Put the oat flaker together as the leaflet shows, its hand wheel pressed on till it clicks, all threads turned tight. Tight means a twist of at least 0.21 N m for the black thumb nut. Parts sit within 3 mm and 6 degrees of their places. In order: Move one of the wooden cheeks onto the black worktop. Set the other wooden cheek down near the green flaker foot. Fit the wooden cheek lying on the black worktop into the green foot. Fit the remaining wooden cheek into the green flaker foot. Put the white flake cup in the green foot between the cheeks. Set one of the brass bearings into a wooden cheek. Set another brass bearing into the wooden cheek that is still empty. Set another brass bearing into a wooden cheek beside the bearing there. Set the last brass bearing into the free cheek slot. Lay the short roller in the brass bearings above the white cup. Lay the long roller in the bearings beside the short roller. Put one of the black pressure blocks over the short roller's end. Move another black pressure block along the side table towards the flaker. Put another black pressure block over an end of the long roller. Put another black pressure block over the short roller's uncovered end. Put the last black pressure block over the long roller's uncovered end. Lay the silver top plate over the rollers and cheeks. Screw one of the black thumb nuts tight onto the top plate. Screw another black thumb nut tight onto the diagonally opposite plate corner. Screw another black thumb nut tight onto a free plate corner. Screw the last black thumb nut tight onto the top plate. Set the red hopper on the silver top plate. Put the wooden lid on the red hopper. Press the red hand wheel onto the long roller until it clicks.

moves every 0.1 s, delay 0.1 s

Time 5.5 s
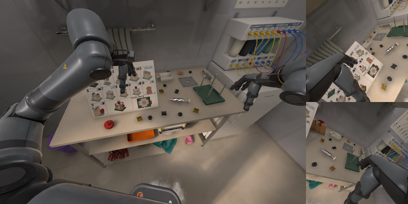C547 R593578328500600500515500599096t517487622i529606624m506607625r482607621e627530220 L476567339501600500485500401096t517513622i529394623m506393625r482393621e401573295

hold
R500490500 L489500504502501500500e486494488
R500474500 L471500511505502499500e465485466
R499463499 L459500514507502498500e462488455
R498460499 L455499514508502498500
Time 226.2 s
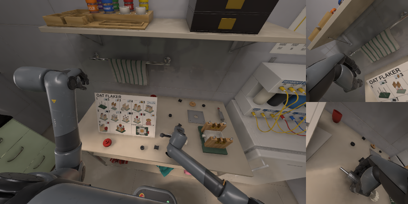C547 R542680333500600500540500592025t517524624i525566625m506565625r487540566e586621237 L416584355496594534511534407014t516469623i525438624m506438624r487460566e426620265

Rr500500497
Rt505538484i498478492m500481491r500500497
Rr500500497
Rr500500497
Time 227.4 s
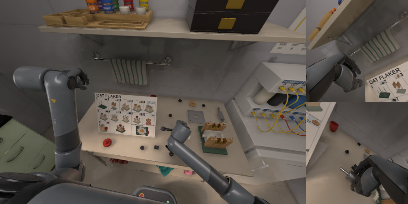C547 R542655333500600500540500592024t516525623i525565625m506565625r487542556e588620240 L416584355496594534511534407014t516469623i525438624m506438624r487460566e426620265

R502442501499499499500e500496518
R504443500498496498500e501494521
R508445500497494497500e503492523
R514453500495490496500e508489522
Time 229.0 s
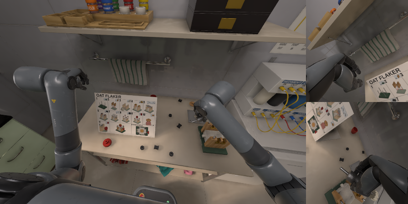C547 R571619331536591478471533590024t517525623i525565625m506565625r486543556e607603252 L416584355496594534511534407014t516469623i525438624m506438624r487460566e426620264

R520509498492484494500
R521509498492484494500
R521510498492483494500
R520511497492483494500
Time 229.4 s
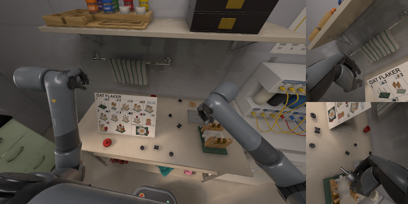C547 R580624330549585479454546576024t517525623i525565625m506565625r486543556e612599251 L416584355496594534511534407014t516469623i525438624m506438624r487460566e426620265

R520510497493484494500
R520510498493483494500
R521511497492483494500
R521510497492484494500
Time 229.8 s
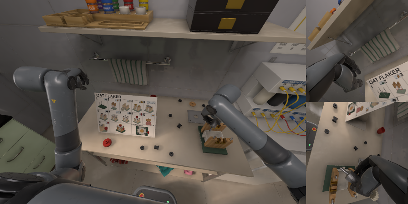C547 R589629330561577483441559556024t517525623i525566625m506565625r486543556e615595250 L416584355496594534511534407014t516469623i525438624m506438624r487460566e426620265

R521510497492484494500
R520510497493483494500
R521510497493483494500
R520511497492483494500
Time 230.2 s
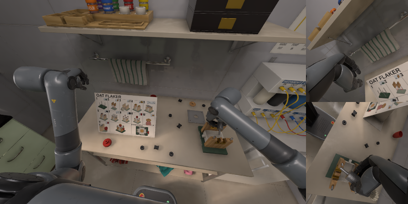C547 R599634329571570491436569533023t517525623i525566625m506565625r486543556e618591248 L416584355496594534511534407014t516469623i525438624m506438624r487460566e426620264

R520513497492484495500
R515519497495488496500
R510524498497492497500
R504521499
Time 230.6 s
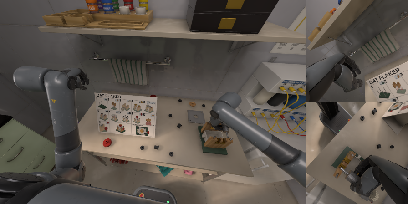C547 R607641328577564500436576513023t517525623i525566625m506565625r486543556e619590247 L416584355496594534511534407014t516469623i525438624m506438624r487460566e426620264

R500515499
R498507499
hold
hold
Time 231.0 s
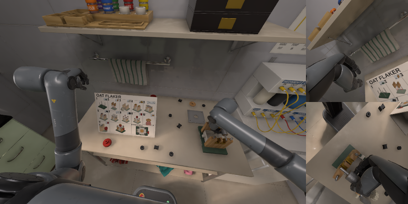C547 R608647328577564501437577511023t517525623i525566625m506565625r486543556e619591247 L416584355496594534511534407014t516469623i525438624m506438624r487460566e426620264

hold
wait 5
R499502499
R499506498501500499500
R499510498
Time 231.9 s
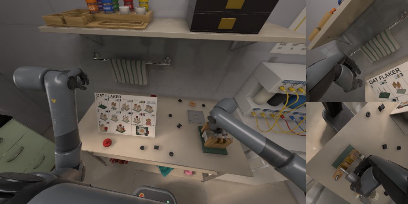C547 R608648328577564501437577511023t517525623i525566625m506565625r486543556e619591247 L416584355496594534511534407014t516469623i525438624m506438624r487460566e426620265

R500511500
R500510501
R499508500
R498504497
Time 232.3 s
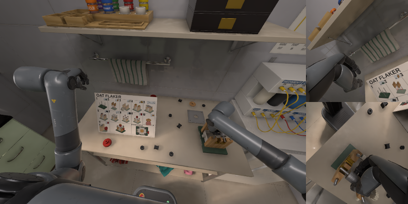C547 R608653328578563501437577511023t517525623i525566625m506565625r486543556e618593247 L416584355496594534511534407014t516469623i525438624m506438624r487460566e426620265

R498501494500499500500
R500501497494500501500
R500503501489500501500
R499504503491500501500
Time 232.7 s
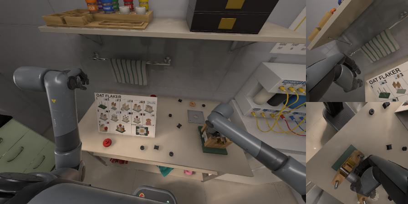C547 R608654327577564498436577507023t517525623i525566625m506565625r486543556e616593250 L416584355496594534511534407014t516469623i525438624m506438624r487460566e426620265

R499504503
R500504502
R499504500
R499503499
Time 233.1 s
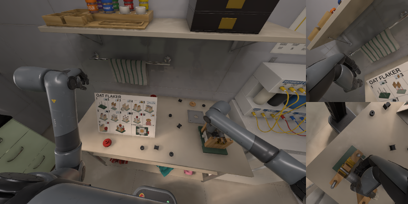C547 R608657328577564494436577502023t517525623i525566625m506565625r486543556e615594252 L416584355496594534511534407014t516469623i525438624m506438624r487460566e426620264

hold
R499500500
hold
hold
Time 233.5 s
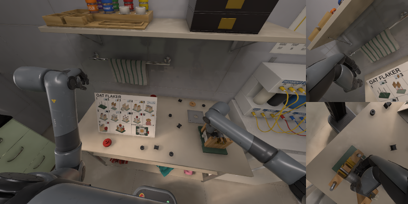C547 R608658328577564494436577502023t517525623i525566625m506565625r486543556e615594252 L416584355496594534511534407014t516469623i525438624m506438624r487460566e426620264

hold
Rt503520494i499488497m500490496
R499499500t501500500i500499500m500499500
Rt500499500i500501500m500501500
R496496500t500499500i500501500m500501500
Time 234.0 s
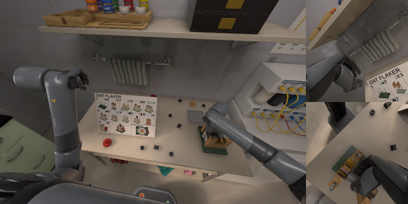C547 R607658328577564494436577502026t517524624i525567625m506566625r486543556e615594252 L416584355496594534511534407014t516469623i525438624m506438624r487460566e426620265

R487483501t500499499i500501499m500502499
R478469502t500498499i500502499m500502499
R483459501t500493500i501508500m500508500r500498504
R494457501t500492500i501510500m500510500r500497506
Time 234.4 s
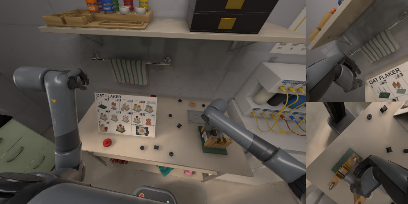C547 R601649329577564495436577502030t517522623i526569625m506569624r486543556e615592254 L416584355496594534511534407014t516469623i525438624m506438624r487460566e426620265

R500472500t500494501r500497507
Rr500499506
Rr500500504
hold
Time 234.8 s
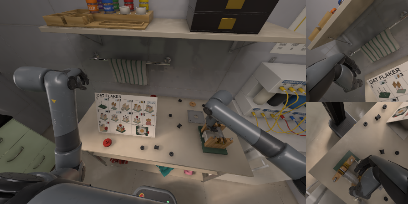C547 R601639329577564495436577502047t517515624i526578625m506578624r487540565e616590254 L416584355496594534511534407014t516469623i525438624m506438624r487460566e426620265

Rr500500501
Rr500500501
R498498501501502501500
R493495504502504503500
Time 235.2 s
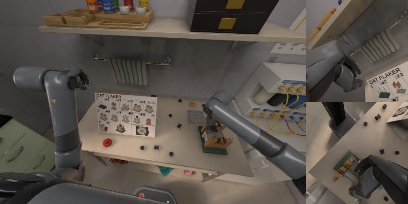C547 R601639329577564494436577503047t517515624i526578625m506578624r487540566e616591254 L416584355496594534511534407014t516469623i525438624m506438624r487460566e426620265

R487492507505508505500
R481488509508511507500
R477486510509513508500
R477485511509514508500
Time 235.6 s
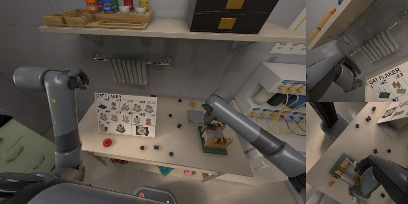C547 R594635332570571491431570518047t517515624i526578625m506578624r487540567e614592256 L416584355496594534511534407014t516469623i525438624m506438624r487460566e426620265

R477485511510514508500
R477486511510514508500
R477486510510514509500
R478486510509513509500
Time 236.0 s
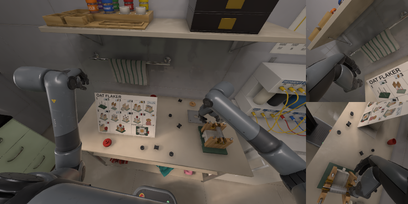C547 R584629336558581488429557542047t517515624i526578625m506578624r487540567e611595257 L416584355496594534511534407014t516469623i525438624m506438624r487460566e426620265

R477486510509513509500
R477486510510514508500
R477486510510514508500
R478486510509514508500
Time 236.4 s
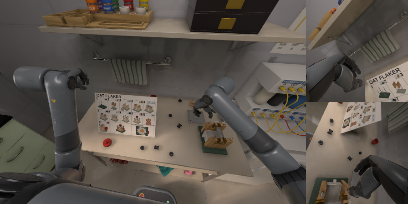C547 R573623341544589489434540563047t517515624i526578625m506578624r487540567e608599258 L416584355496594534511534407014t516469623i525438624m506438624r487460566e426620265

R478486510509514508500
R477486510510514509500
R477487509510513508500
R477486509510513508500
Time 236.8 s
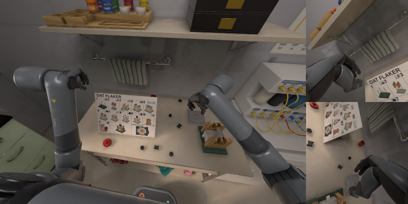C547 R563618345530595494445522580047t517515624i526578625m506578624r487540567e603603259 L416584355496594534511534407014t516469623i525438624m506438624r487460566e426620265

R477486510510513508500
R477487510510514509500
R477487509509514509500
R477487509509514508500
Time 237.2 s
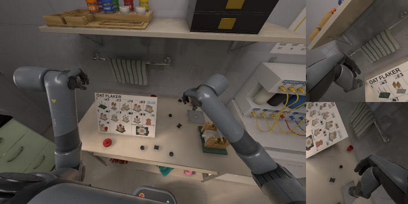C547 R553612350517598503461504592047t517515624i526578625m506578624r487540567e597606261 L416584355496594534511534407014t516469623i525438624m506438624r487460566e426620265

R477486509510513508500
R476486509510513508500
R476487509510514508500
R476487509510514508500
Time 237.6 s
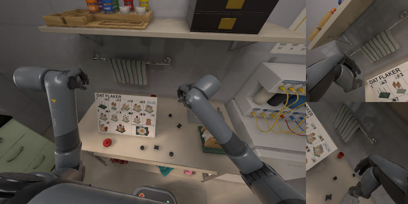C547 R542606354507599514481487597047t517515624i526578625m506578624r487540567e589610263 L416584355496594534511534407014t516469623i525438624m506438624r487460566e426620265

R479489508509512507500
R484491506507509506500
R491495504504506504500
hold
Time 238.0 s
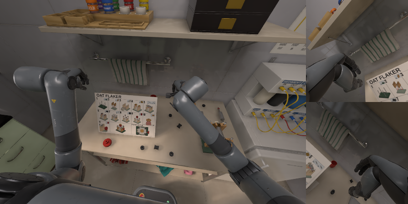C547 R534601357500597525499475597047t517515624i526578625m506578624r487540567e583611265 L416584355496594534511534407014t516469623i525438624m506438624r487460566e426620265

R500500500
hold
hold
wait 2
R500501500
